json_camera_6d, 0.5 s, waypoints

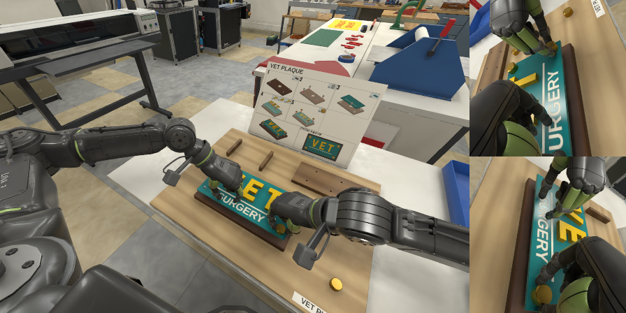R 114 177 475, 0 71 70, -61 -56 56, 6, tips 5 31 125, 24 60 126, 6 44 69, -10 42 62, -21 41 56. L -20 115 538, 1 71 71, -98 -15 16, 19, tips 15 -23 125, 15 -71 126, 7 -43 74, -10 -40 66, -21 -39 59. Base. Camera 530, 0 -72 -70
{"right": {"position": [0.114, 0.177, 0.475], "rotation": [-0.796, 0.425, -0.430, -0.605, -0.562, 0.564], "gripper": 0.006, "thumb": [0.005, 0.031, 0.125], "index": [0.024, 0.060, 0.126], "middle": [0.006, 0.044, 0.069], "ring": [-0.010, 0.042, 0.062], "little": [-0.021, 0.041, 0.056]}, "left": {"position": [-0.020, 0.115, 0.538], "rotation": [-0.221, 0.690, -0.689, -0.975, -0.151, 0.162], "gripper": 0.019, "thumb": [0.015, -0.023, 0.125], "index": [0.015, -0.071, 0.126], "middle": [0.007, -0.043, 0.074], "ring": [-0.010, -0.040, 0.066], "little": [-0.021, -0.039, 0.059]}, "base": [0.000, 0.000, 0.000]}

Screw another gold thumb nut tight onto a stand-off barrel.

{"right": {"position": [0.115, 0.176, 0.476], "rotation": [-0.797, 0.425, -0.429, -0.604, -0.562, 0.565], "gripper": 0.009, "thumb": [-0.001, 0.030, 0.124], "index": [0.030, 0.061, 0.125], "middle": [0.006, 0.044, 0.068], "ring": [-0.010, 0.042, 0.062], "little": [-0.021, 0.041, 0.055]}, "left": {"position": [-0.024, 0.127, 0.548], "rotation": [-0.224, 0.683, -0.696, -0.975, -0.160, 0.157], "gripper": 0.018, "thumb": [0.015, -0.023, 0.125], "index": [0.016, -0.067, 0.125], "middle": [0.006, -0.043, 0.075], "ring": [-0.010, -0.040, 0.066], "little": [-0.021, -0.039, 0.059]}, "base": [0.000, 0.000, 0.000]}
